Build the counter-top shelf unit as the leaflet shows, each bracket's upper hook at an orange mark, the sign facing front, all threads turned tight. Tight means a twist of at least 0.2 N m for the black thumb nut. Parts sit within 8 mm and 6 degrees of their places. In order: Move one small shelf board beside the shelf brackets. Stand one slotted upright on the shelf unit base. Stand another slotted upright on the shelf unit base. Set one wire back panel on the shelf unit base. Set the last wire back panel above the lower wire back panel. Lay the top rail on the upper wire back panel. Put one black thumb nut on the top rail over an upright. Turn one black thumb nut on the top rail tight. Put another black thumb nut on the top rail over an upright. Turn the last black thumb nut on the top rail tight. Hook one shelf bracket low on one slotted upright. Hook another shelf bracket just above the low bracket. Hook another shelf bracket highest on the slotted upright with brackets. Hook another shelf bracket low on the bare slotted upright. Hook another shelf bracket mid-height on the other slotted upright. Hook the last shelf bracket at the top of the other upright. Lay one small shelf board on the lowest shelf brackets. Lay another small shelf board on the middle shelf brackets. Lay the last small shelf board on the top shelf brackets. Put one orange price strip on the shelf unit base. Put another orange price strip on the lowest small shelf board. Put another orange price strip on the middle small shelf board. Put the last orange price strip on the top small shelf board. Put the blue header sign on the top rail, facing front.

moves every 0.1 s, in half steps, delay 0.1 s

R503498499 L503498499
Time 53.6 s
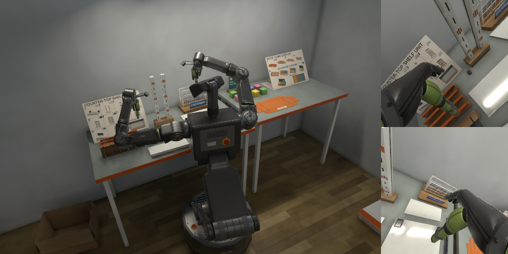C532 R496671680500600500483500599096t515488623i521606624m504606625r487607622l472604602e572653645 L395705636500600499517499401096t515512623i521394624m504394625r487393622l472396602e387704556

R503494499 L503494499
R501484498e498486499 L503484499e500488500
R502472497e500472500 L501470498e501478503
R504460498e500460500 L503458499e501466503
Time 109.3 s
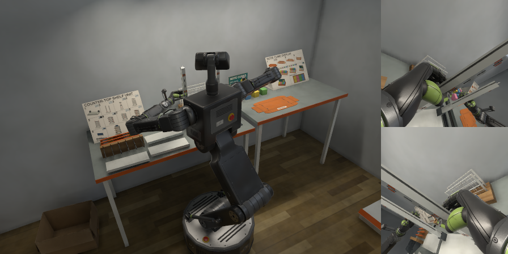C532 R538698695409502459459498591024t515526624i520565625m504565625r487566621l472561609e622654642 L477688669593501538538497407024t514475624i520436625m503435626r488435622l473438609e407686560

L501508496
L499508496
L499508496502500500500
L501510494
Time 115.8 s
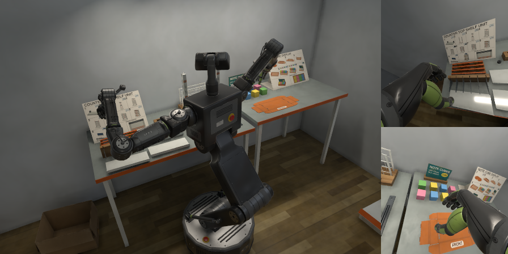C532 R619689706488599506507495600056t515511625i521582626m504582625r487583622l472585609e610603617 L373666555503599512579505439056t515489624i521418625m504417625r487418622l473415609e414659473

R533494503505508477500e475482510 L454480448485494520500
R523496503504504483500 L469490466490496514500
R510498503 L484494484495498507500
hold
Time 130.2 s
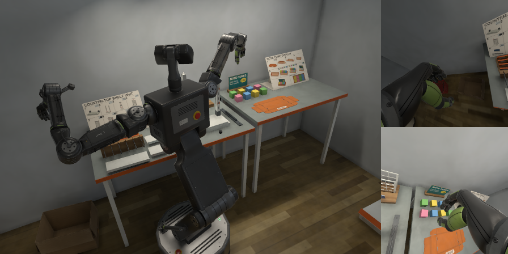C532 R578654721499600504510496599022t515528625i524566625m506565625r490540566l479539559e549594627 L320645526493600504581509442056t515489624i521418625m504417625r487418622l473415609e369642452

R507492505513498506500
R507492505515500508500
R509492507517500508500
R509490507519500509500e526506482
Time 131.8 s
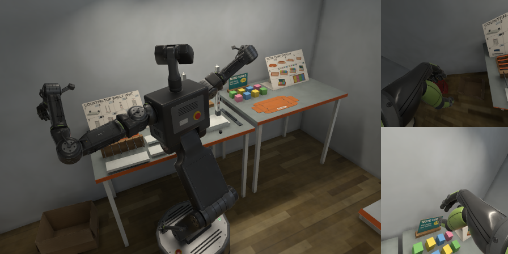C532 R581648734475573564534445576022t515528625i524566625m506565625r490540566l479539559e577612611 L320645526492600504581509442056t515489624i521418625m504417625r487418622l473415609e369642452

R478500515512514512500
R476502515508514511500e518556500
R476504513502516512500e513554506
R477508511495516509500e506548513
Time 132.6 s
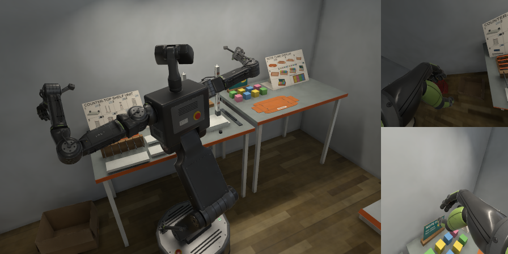C532 R570651739481573565554452569022t515528625i524566625m506565625r490540566l479539559e580633615 L320645526492600504581509442056t515489624i521418625m504417625r487418622l473415609e369642452

R449510495473498498500e486530528
R440502490473492496500e484522528
R433494485473486494500e480514531
R429486480471480494500e478510531
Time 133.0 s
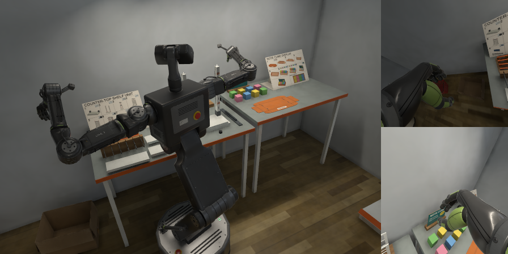C532 R558653737480585548549466580022t515528625i524566625m506565625r490540566l479539559e577638622 L320645526492600504581509442056t515489624i521418625m504417625r487418622l473415609e369642452

R428478474473476494500e478506531
R427468470477472491500
R428462463478468489500
R434456459480466489500
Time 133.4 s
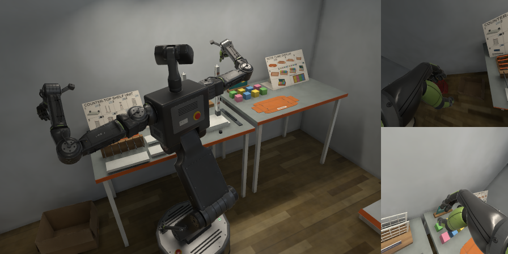C532 R542647730479594527528479594022t515528625i524566625m506565625r490540566l479539559e571639628 L320645526492600504581509442056t515489624i521418625m504417625r487418622l473415609e369642452

R441452454482466488500e477488523
R449448453484466488500
R455448450488466488500e478484517
R461450449490466487500e482482513
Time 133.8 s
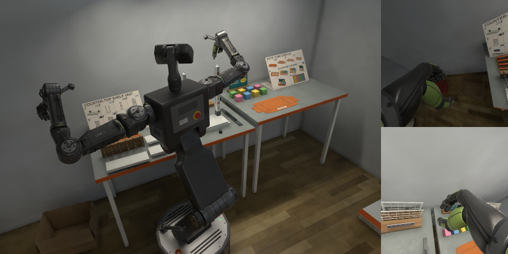C532 R531638720482597513505488599022t515528625i524566625m506565625r490540566l479539559e567636632 L320645526492600504581509442056t515489624i521418625m504417625r487418622l473415609e369641451

R469450450492468487500e485476508
R473452451492470489500e488470504
R479456452494472489500e491472505
R486456456496474488500e491476505
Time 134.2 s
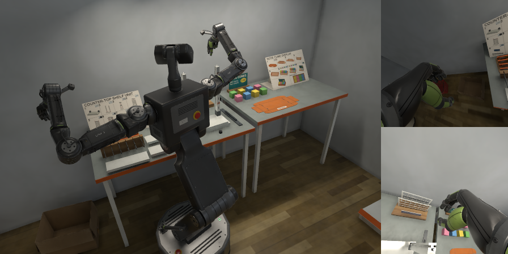C532 R525627708491599504478494597022t515528625i524566625m506565625r490540566l479539559e564631634 L320645526493600504581509442056t515489624i521418625m504417625r487418622l473415609e369642452

R489464461497476490500e492480503
R493470467497480492500
R496474470497484492500
R497478476499488494500
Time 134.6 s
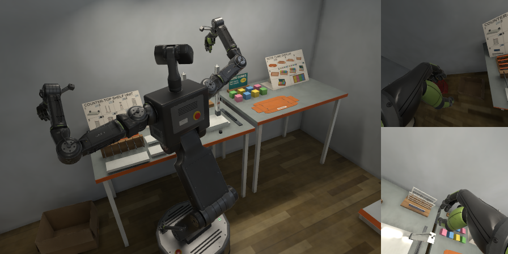C532 R523621701497600502465497593022t515528625i524566625m506565625r490540566l479539559e563627634 L320645526493600504581509442056t515489624i521418625m504417625r487418622l473415609e369642452

R498484482499492496500
R499490490500496498500
R499494496
hold
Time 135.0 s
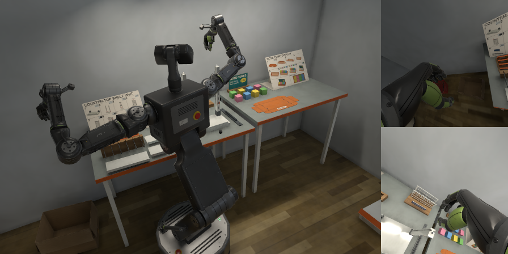C532 R523618698500600501460499591022t515528625i524566625m506565625r490540566l479539559e562626635 L320645526492600504581509442056t515489624i521418625m504417625r487418622l473415609e369642452

hold
hold
hold
R493520509
R487544522500498500500
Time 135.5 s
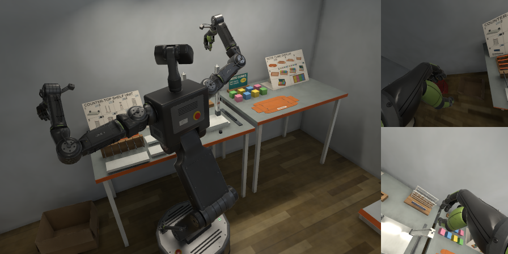C532 R522620699499600501460499592022t515528625i524566625m506565625r490540566l479539559e563627635 L320645526492600504581509442056t515489624i521418625m504417625r487418622l473415609e369642452

R481564535
R475578542
R472586546500500500500
R472588546
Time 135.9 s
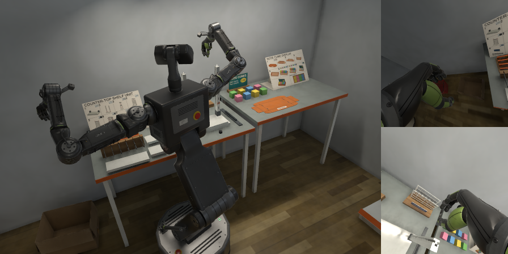C532 R517636708500600501459499591022t515528625i524566625m506565625r490540566l479539559e563632635 L320645526492600504581509442056t515489624i521418625m504417625r487418622l473415609e369642452

R472586546
R472588546e491508509
R472586546e486500512
R472586546
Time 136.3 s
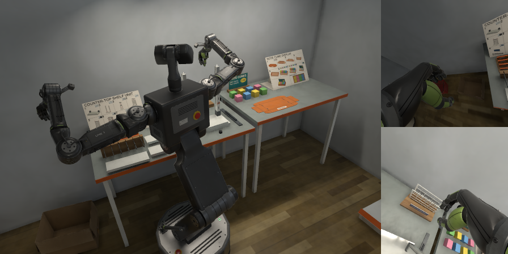C532 R510658719500600500459500591022t515528625i524566625m506565625r490540566l479539559e561633637 L320646526493600504581509442056t515489624i521418625m504417625r487418622l473415609e369642452

R472586548
R470586549
R472586548
R472586546
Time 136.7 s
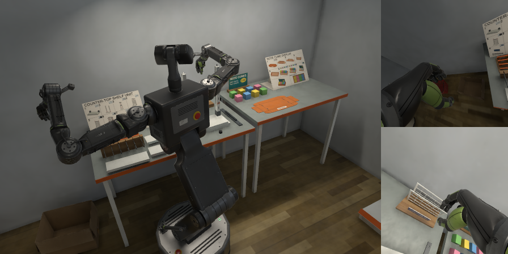C532 R504678730500600500459500591022t515528625i524566625m506565625r490540566l479539559e554635642 L320645526493600504581509442056t515489624i521418625m504417625r487418622l473415609e369642452

R472586546
R472586546
R472584546
R474578544502498500500
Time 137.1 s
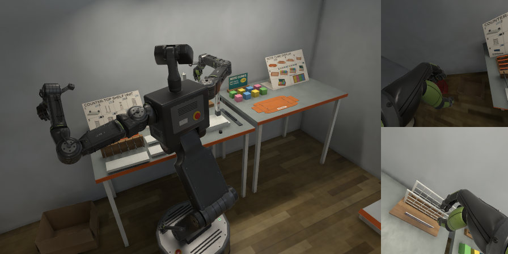C532 R497697740500600500459500591022t515528625i524566625m506565625r490540566l479539559e541641649 L320645526492600504581509442056t515489624i521418625m504417625r487418622l473415609e369642452

R477562538
R483542527
R491520511
R498504502
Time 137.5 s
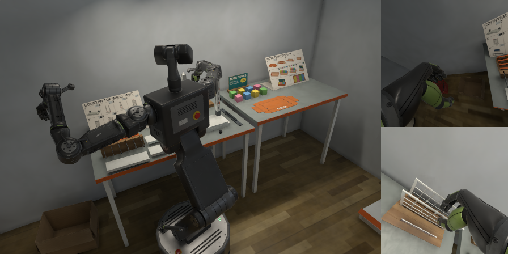C532 R494705745500600500458500591022t515528625i524566625m506565625r490540566l479539559e529647652 L319646526493600504581509442056t515489624i521418625m504417625r487418622l473415609e369642452

hold
hold
hold
hold
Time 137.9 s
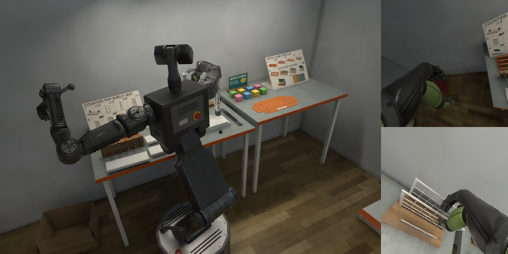C532 R494705745500600501458499591022t515528625i524566625m506565625r490540566l479539559e529647652 L320645526492600504581509442056t515489624i521418625m504417625r487418622l473415609e369642452

R496512501502502502500
R492524503502504502500
R494526503
R498520500
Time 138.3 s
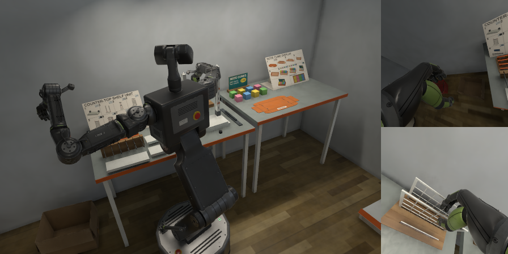C532 R493709746499600502460498592022t515528625i524566625m506565625r490540566l479539559e526649652 L320645526493600504581509442056t515489624i521418625m504417625r487418622l473415609e369642452

R502512498
hold
hold
Rt500506500i500496500m500496500
hold
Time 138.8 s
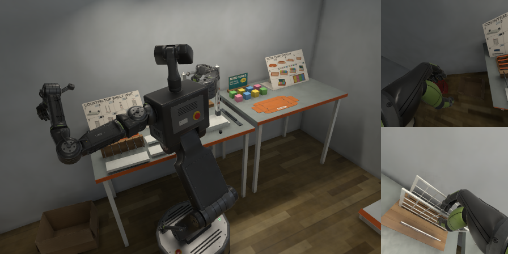C532 R493711746499600502460498592022t515528625i524566625m506565625r490540566l479539559e526650652 L320645526493600504581509442056t515489624i521418625m504417625r487418622l473415609e369642452

Rt500506500i500496500m500495500
Rt500506500i500495500m500495500
Rt500505500m500495500
Rt500505500i500495500m500495500
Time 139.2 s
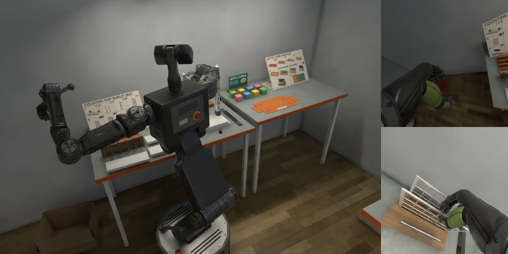C532 R493711746499600502460498592009t515536625i524560625m506559625r490540566l479539559e526650652 L320645526493600504581509442056t515489624i521418625m504417625r487418622l473415609e369642452

Rt500505500i500495500m500495500
Rt500505500i500495500m500495500
Rt500502500i500495500m500500499
Rt500505498i500499499m500499499
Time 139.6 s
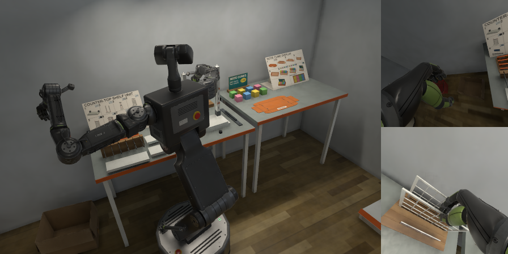C532 R493711746499600502460498592001t515539626i524555626m506555626r490540566l479539559e526650652 L320645526493600504581509442056t515489624i521418625m504417625r487418622l473415609e369642452

Rt500510496i499498498m500497498r500500499l500500499
Rt501514495i499496498m500494498r500500497l500500497
Ri498494498
Rr500500497
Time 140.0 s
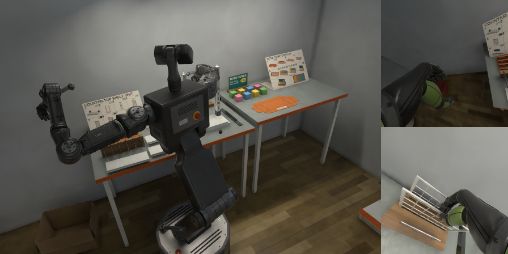C532 R493711746499600502460498592000t515541625i524555626m507555625r490540564l479539557e526650652 L320645526493600504581509442056t515489624i521418625m504417625r487418622l473415609e369642452

Rm499494497r500500497l501501497
R502496498
R502492498r500500497
R502488498r500501497l500500498
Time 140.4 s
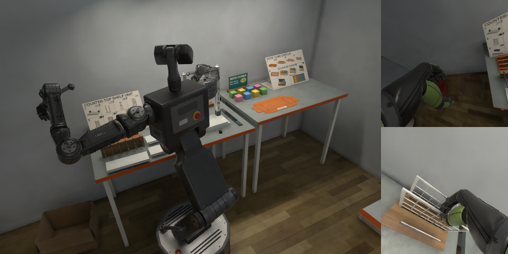C532 R493711746499600502460498592000t515540625i523555625m506555625r490540561l479540554e526650652 L320645526493600504581509442056t515489624i521418625m504417625r487418622l473415609e369642452

R502482498
R502474498r500501497l500500498
R502468498e504480499
R500458498e504474499
